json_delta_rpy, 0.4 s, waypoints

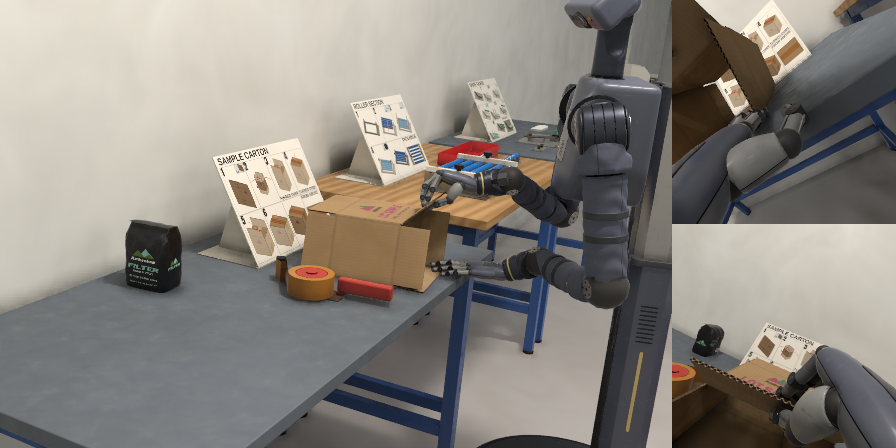R 433 -40 967, 64 29 -71, 76 -10 64, 0, tips 16 34 123, 21 46 124, 4 47 124, -12 48 122, -28 49 109. L 313 -71 725, 44 -6 -90, -89 12 -44, 56, tips 69 -80 63, 27 -143 97, 5 -158 95, -17 -147 95, -38 -123 85. Base. Camera 288 1938 1446, 18 -95 -27, -98 -20 7

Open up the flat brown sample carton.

{"right": {"position": {"x": 0.4, "y": 0.2, "z": 0.9}, "rotation": {"roll": 0.1, "pitch": 0.1, "yaw": 0.0}, "thumb": {"thumb_x": 4.8, "thumb_y": 36.4, "thumb_z": -19.2}, "index": {"index_x": -3.0, "index_y": -24.0, "index_z": -14.0}, "middle": {"middle_x": 0.8, "middle_y": -7.2, "middle_z": -5.3}, "ring": {"ring_x": 0.4, "ring_y": -1.9, "ring_z": -0.8}, "little": {"little_x": 0.1, "little_y": -0.1, "little_z": 0.0}}, "left": {"position": {"x": 0.4, "y": 0.0, "z": -0.7}, "rotation": {"roll": 0.0, "pitch": 0.2, "yaw": 0.0}, "grip": 0.59, "thumb": {"thumb_x": 0.0, "thumb_y": 1.1, "thumb_z": 3.0}, "index": {"index_x": -0.2, "index_y": 0.3, "index_z": -0.7}, "middle": {"middle_x": -0.1, "middle_y": 0.3, "middle_z": 0.3}, "ring": {"ring_x": -1.6, "ring_y": 7.8, "ring_z": 9.6}}, "base": {"forward": 0.1, "left": 0.0, "turn_left": 0.0}}
